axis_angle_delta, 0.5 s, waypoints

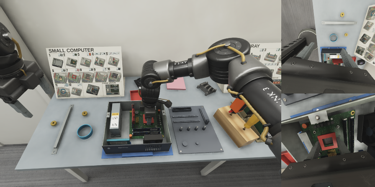R 521 -65 44, 0 0 -100, -100 1 0, 53. L 431 310 307, 0 0 -100, 97 -23 0, 87. Base. Head -3 47. Camera 130 -4 649, 68 -3 -73, -5 -100 0

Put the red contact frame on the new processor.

right position: -0.2 0.0 -0.6; rotation: -0.02 -0.19 -0.98 0.5; gripper: 4.5
left position: -0.1 0.0 0.0
base: 0.0 0.0 0.0
head: 0.2 0.1
